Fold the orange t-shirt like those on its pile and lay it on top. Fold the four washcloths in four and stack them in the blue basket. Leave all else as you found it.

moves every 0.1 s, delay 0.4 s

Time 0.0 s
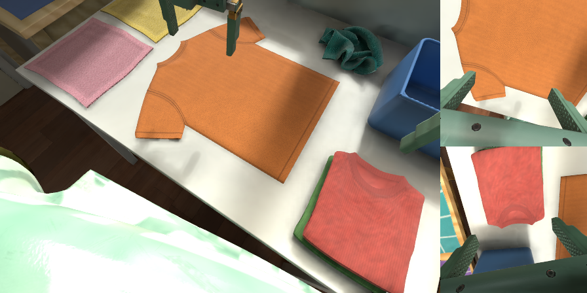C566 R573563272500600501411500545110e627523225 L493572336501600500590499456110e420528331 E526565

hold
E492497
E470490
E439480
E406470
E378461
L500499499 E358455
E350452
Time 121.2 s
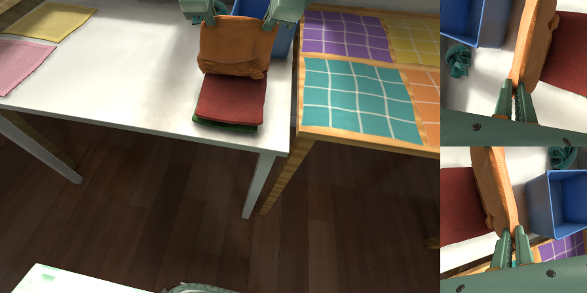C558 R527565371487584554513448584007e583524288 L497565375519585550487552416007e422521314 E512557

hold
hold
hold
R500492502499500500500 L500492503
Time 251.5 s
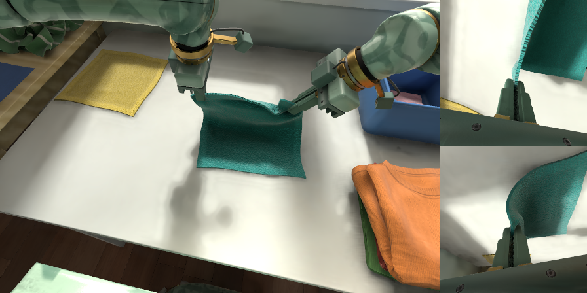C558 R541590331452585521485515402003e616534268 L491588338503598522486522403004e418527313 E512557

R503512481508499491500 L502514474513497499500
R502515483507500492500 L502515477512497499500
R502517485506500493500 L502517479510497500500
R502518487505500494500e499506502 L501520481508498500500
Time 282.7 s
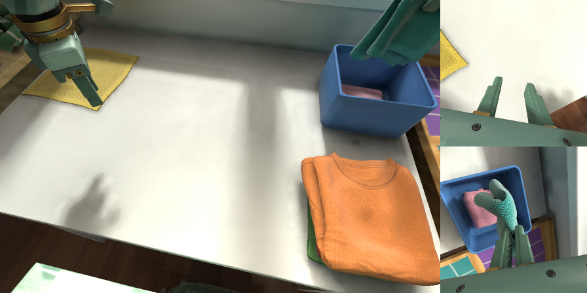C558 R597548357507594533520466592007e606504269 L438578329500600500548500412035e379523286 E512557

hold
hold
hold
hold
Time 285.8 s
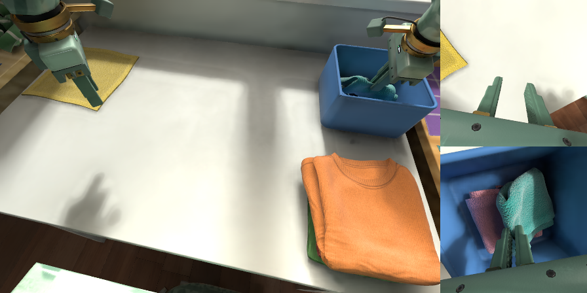C558 R595592351505597523519476595007e612522271 L438578329500600500548500412035e379523287 E512557

R498509491494500501500
R499506494
hold
hold
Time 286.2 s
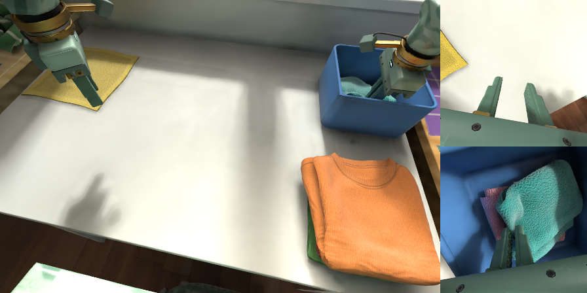C558 R594599346502599511520489597007e611525272 L439578329500600500548500412035e379523287 E512557

R500499499
R500498500
R500490502501500500500
R501480505503500500500
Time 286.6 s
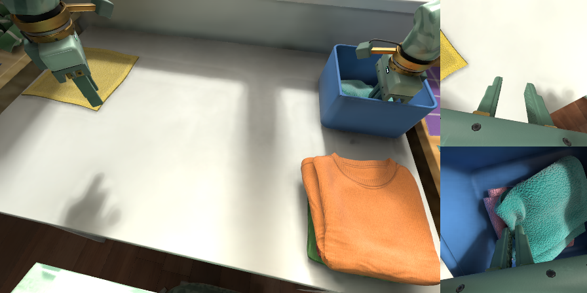C558 R594601343501600506520494598007e610526273 L439578329500600500548500412035e379523287 E512557

R502473508505500499500
R502471511506500499500
R502473513506500499500
R503477513505500499500
R502487507503500499500
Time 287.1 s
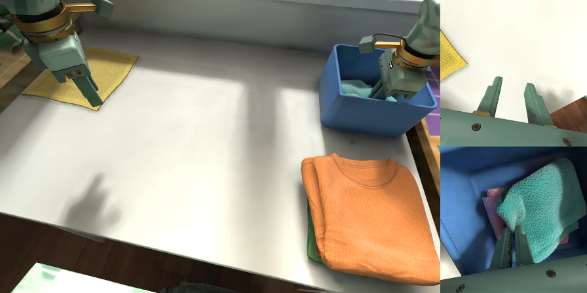C558 R594597344502600508520492598007e610524272 L438578329500600500548500412035e379523286 E512557

hold
hold
hold
hold
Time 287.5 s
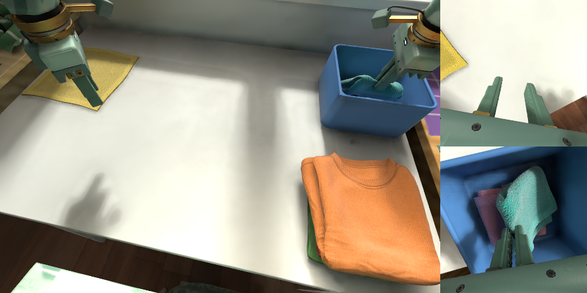C558 R595587350503599516520484597007e610520272 L439578329500600500548500412035e379523287 E512557

hold
R500498500
R500489503501502500500
R501478506503504500500
R501472507503506501500
R501470507503507501500
R501471507503507501500
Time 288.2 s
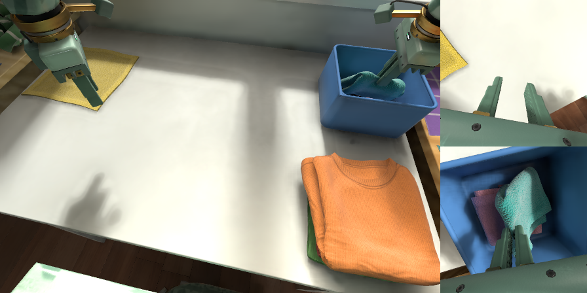C558 R595585350504599517520483596007e610519272 L438578329500600500548500412035e379523286 E512557

R502473506504508501500
R501478504503509501500
R500483502502511502500
R500486501502512502500
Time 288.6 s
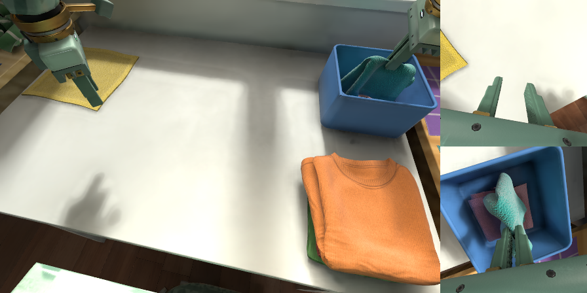C558 R595575353504598520528480594006e608515272 L438578329500600500548500412035e379523287 E512557

R500486501502513503500
R500487501502514504500
R500488500501514504500
R500489500501515503500
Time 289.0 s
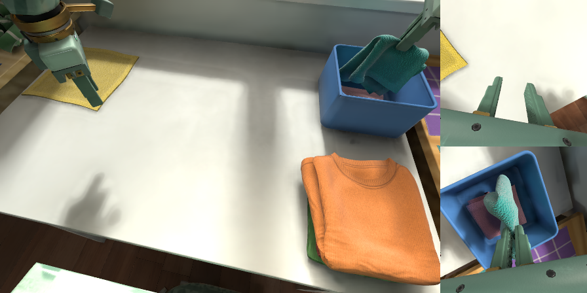C558 R596566355505597523540477589006e607511271 L439578329500600500548500412035e379523287 E512557

R500489500502516503500
R501490500502516504500
R501490500502516504500
R500491500502517504500
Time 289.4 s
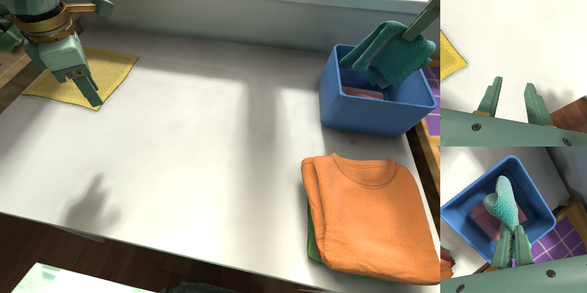C558 R596560356504597525558477578006e606509271 L439578329500600500548500412035e379523286 E512557

R499492500501517504500
R500494499501517505500
R500495500502517505500
R500495500502518505500
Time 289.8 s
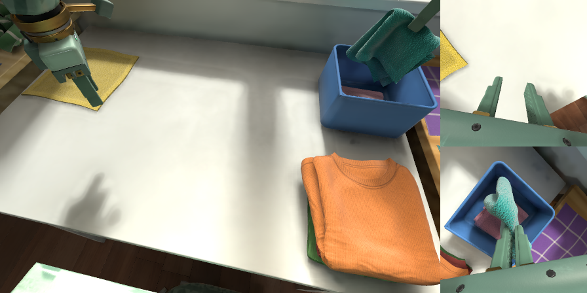C558 R596556356505596526576479562006e606508271 L438578329500600500548500412035e379523287 E512557

R500496500502518504500
R500496500502518505500
R500497499502518505500
R501497499502518505500
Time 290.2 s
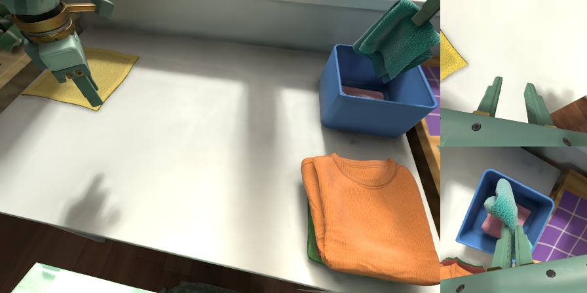C558 R596554356505596527590484540006e605507271 L439578329500600500548500412035e379523286 E512557

R500497500502519505500
R500497500502519505500
R499497499502518506500
R500497499502518506500
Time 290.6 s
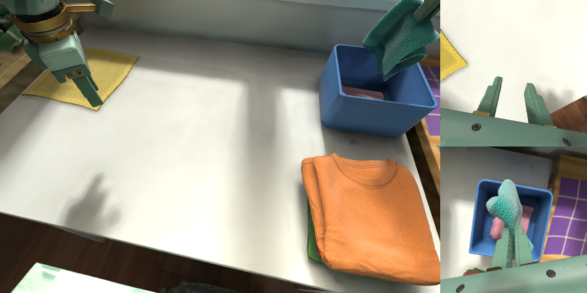C558 R596552356505596528598490514006e606507270 L439578329500600500548500412035e379523286 E512557

R500498500501518505500
R500499500501518505500
R499498500502519505500
R500498499502519505500
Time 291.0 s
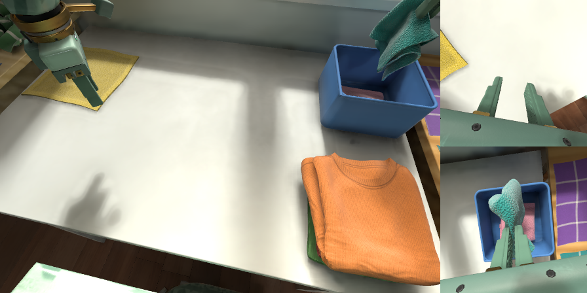C558 R596551356505596529599498487006e606507270 L439578329500600500548500412035e379523286 E512557

R500498499502518505500e500497498
R500499500502518506500
R500498500502518505500
R500499500502517505500
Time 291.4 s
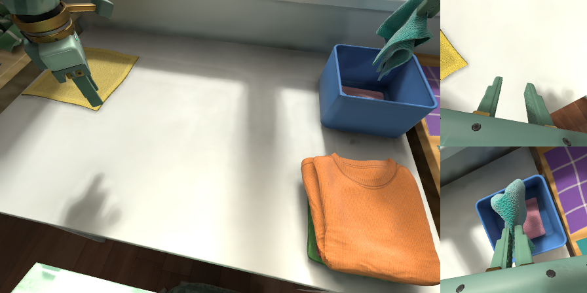C558 R596551357506595529591507460006e606507270 L439578329500600500548500412035e379523286 E512557

R500499500502517505500
R500500500502517506500
R500499500502517506500
R500499501503516505500
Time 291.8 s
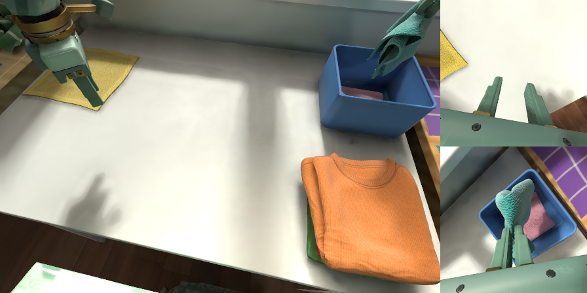C558 R596551357506595530577515438006e606507270 L439578329500600500548500412035e379523287 E512557

R500499501503516505500
R501500501502515505500
R501500502502515505500
R500500502502515505500
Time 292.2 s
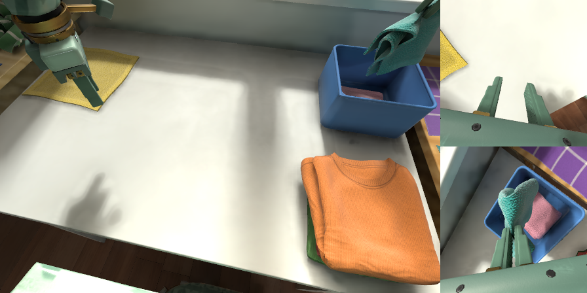C558 R596551357506595531557522421006e607508270 L439578329500600500548500412035e379523287 E512557

R500499502503514505500
R501499502503513505500
R501500502502513505500
R501501502502513504500
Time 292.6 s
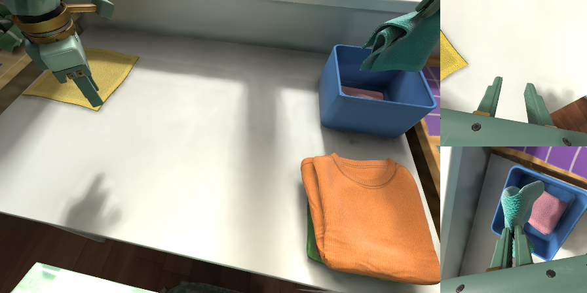C558 R597551358506594533536529411006e607508270 L439578329500600500548500412035e379523287 E512557

R500500503502513504500
R500500502502512504500
R500500502501511504500
R501500502501510503500
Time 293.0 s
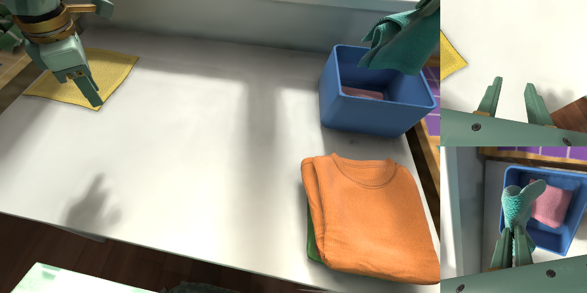C558 R597551359506594535515534407006e608509270 L439578329500600500548500412035e379523287 E512557

R500500502502510503500
R500500501502509503500
R500500501501507503500
R501500501501505502500
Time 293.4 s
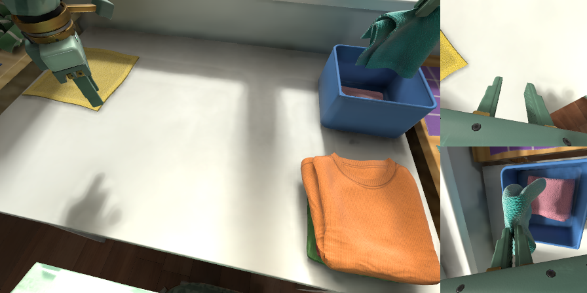C558 R597552361507593536497536407006e607510271 L439578329500600500548500412035e379523287 E512557

hold
R500499499
hold
hold
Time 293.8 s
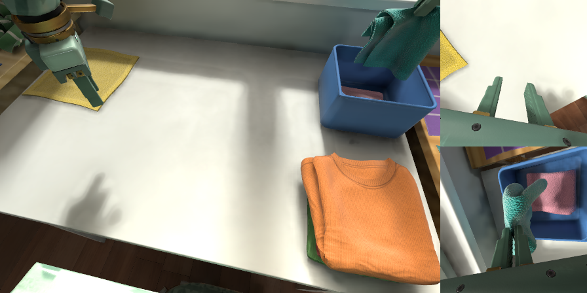C558 R597552361507593537483537409006e607511271 L439578329500600500548500412035e379523287 E512557

hold
hold
hold
hold
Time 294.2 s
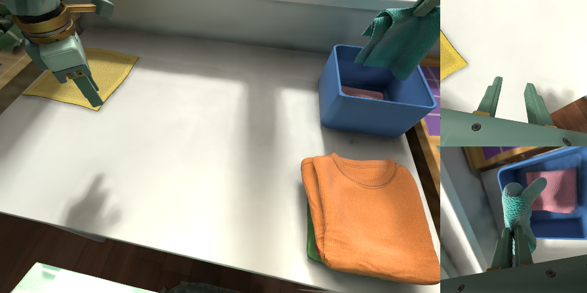C558 R597552362507593537481538409006e607511271 L439578329500600500548500412035e379523287 E512557

hold
hold
hold
hold
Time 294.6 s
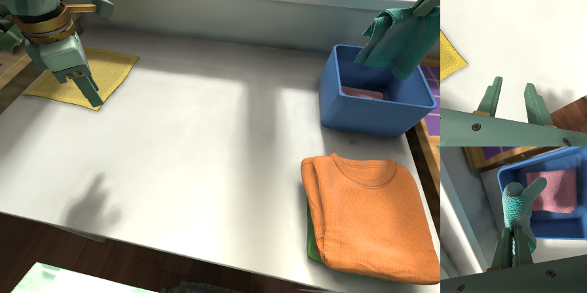C558 R597552362507593537481538409006e607511271 L439578329500600500548500412035e379523287 E512557

hold
hold
R500505500501500499500
R500512500503500499500
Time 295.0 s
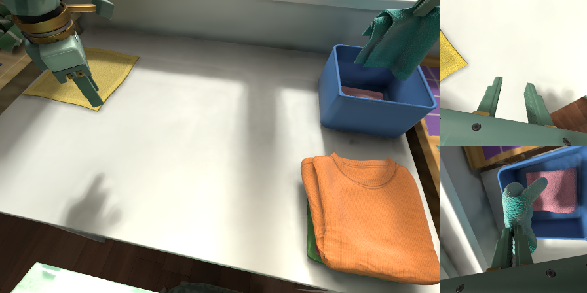C558 R597552362507593537481538409006e607511271 L439578329500600500548500412035e379523287 E512557

R500516502504500499500
R500516503504500500500
R500516505505500500500
R500516507506500499500
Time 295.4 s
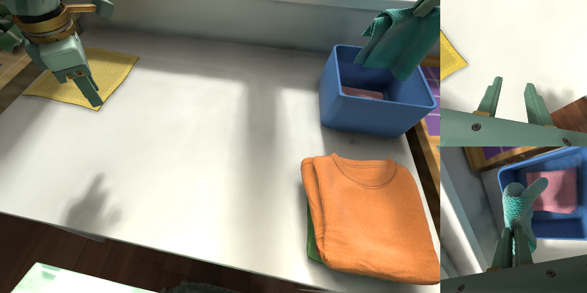C558 R597553362508592537482538409006e607511271 L439578329500600500548500412035e379523287 E512557

R501515510506500499500
R502515514507500499500
R503514518508500498500
R504514519508500498500
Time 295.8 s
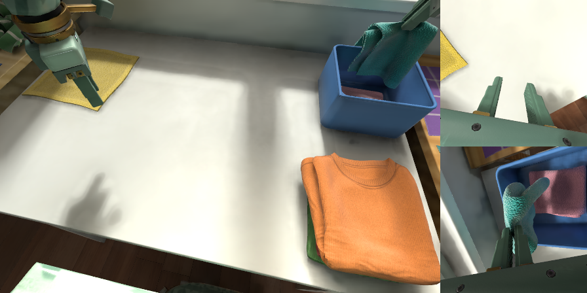C558 R597560363509590543482544412006e611516270 L439578329500600500548500412035e379523287 E512557

R504515518507500499500
R503517513
R500516499500500500500
R497514485496500500500e506499494
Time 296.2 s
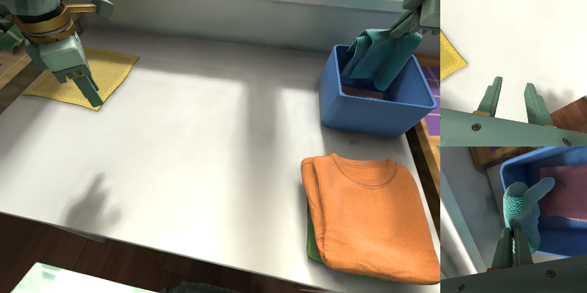C558 R598568370511584552483554417005e610523272 L439578329500600500548500412035e379523287 E512557

R496512475494500501500
R495513472493500502500
R495514474492500502500
R495515477491500502500
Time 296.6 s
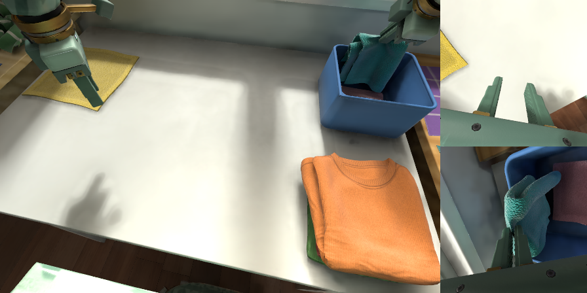C558 R599574374511582555483557419005e610526273 L439578329500600500548500412035e379523286 E512557

R496516479491500502500
R496517480491500502500
R496516481491500501500
R496515483492500501500
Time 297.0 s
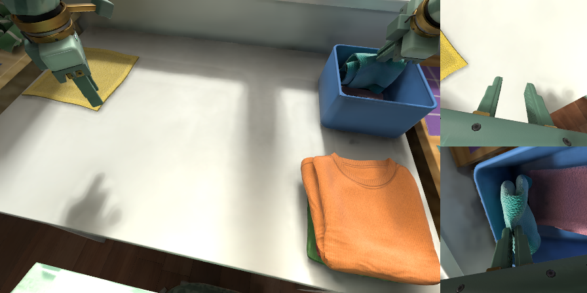C558 R597580364510587548482549414005e614525269 L438578329500600500548500412035e379523287 E512557

R497515484492500502500
R498516485492500502500
R498515487493500501500
R497513489493500501500
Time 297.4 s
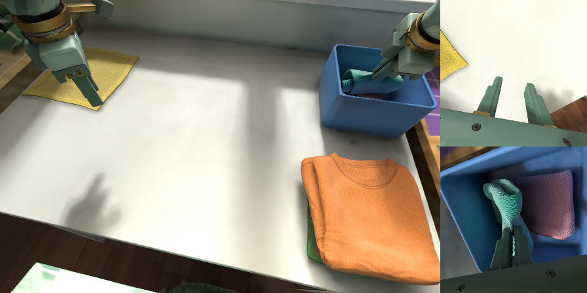C558 R596587355508593536481537409005e615526268 L438578329500600500548500412035e379523287 E512557

R497511490494500501500
R498509491495500501500
R499505494
hold
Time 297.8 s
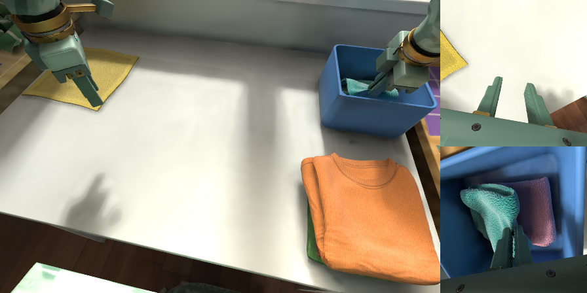C558 R594594349505596526481526405005e615528268 L438578329500600500548500412035e379523287 E512557

hold
hold
R499502496497500501500
R498504492494500502500
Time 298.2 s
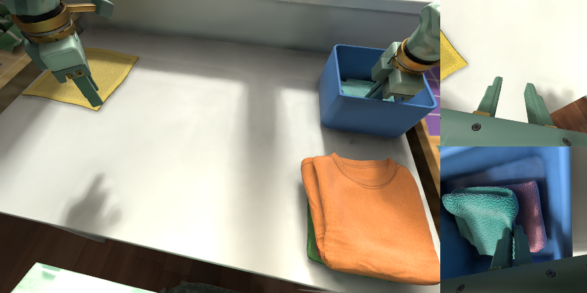C558 R594598346504598519480519404005e615530269 L439578329500600500548500412035e379523287 E512557

R498505491493500501500
R498505491493500501517
R499502494
R500498497
R500490499
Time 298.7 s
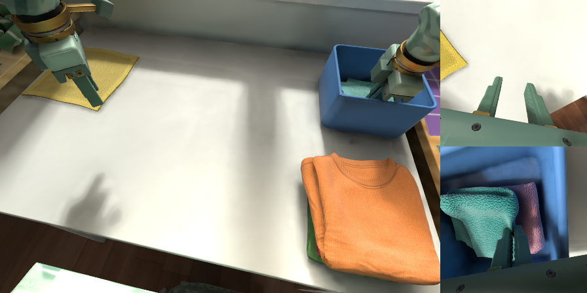C558 R593599344503599514480514403005e614530270 L439578329500600500548500412035e379523287 E512557

R501482501
R501475502
R500472503502500500504
R501469506503500499500
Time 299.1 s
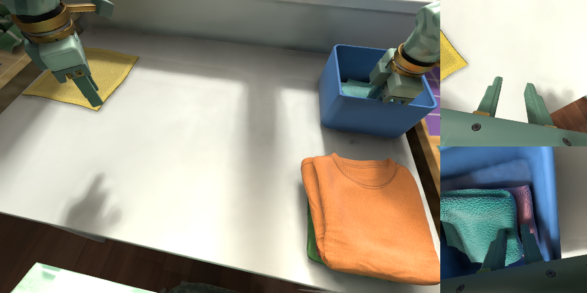C558 R593600342502600509480509402022e614530270 L439578329500600500548500412035e379523287 E512557

R502467509504500499507
R502467510504500499500
R503467509504500499504
R505468508504500499500e496483499
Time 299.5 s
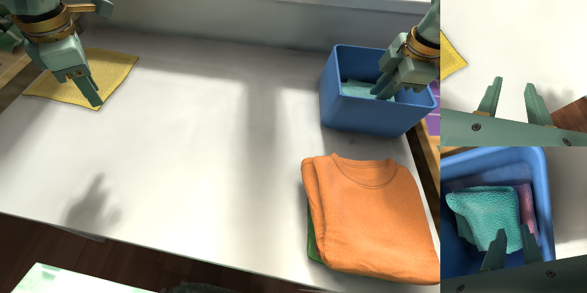C558 R593591343502599510480510403022e614525270 L439578329500600500548500412035e379523287 E512557

R506471507504500499503
R506475506503500499500
R506480505502500500500
R504488503
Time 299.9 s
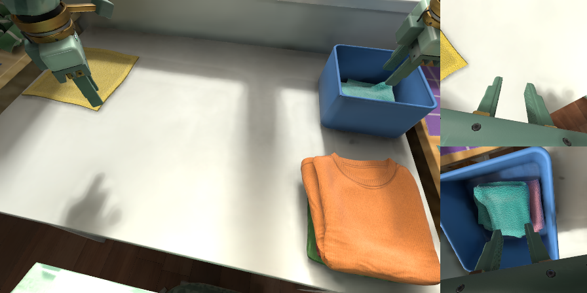C558 R594577347503599516480516403033e612519269 L439578329500600500548500412035e379523287 E512557

hold
hold
hold
R495509497498500500491
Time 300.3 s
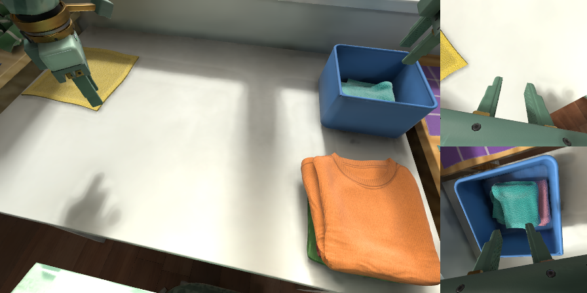C558 R597566350504598520481520404036e611514269 L439578329500600500548500412035e379523286 E512557

R489519495496500501478
R485527495494500501500
R485532495493500501486
R487535495492500501500
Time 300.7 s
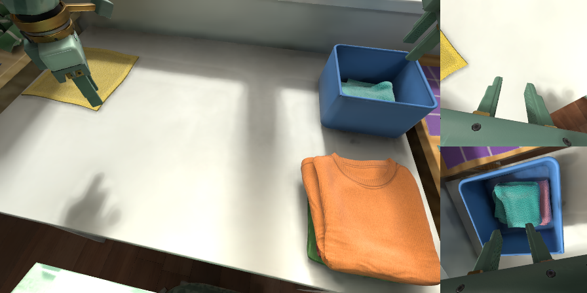C558 R596567350504598519481520404027e611514269 L438578329500600500548500412035e379523287 E512557

R489537496492500502500
R492537498494500502500
R494536499496500501500
R496531500497500501500
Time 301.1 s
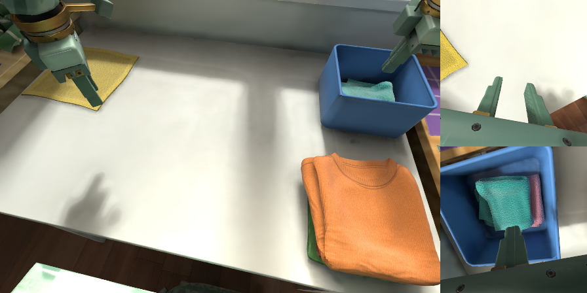C558 R590580348502600509480509402000e608520274 L438578329500600500548500412035e379523286 E512557

R498526500498500501500
R500517500499500500500
R500509500
R500506501
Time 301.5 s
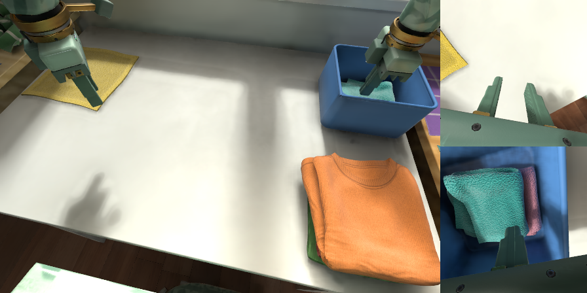C558 R588594348501600502480502402000e605526277 L438578329500600500548500412035e379523286 E512557

R501506503
R503505505501500500500
R504503506502500500500
R505502507503500499500
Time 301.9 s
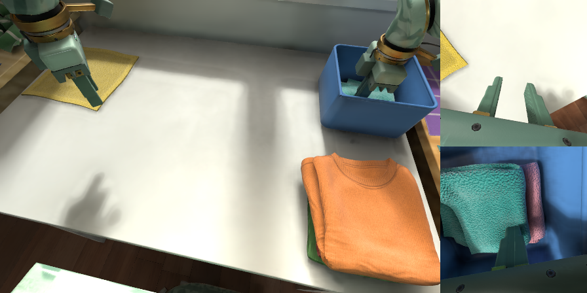C558 R587601348500600500480500402000e604531279 L439578329500600500548500412035e379523286 E512557

R505501509503500499500
R505501509503500499500
R504501507
R504500506502500500500
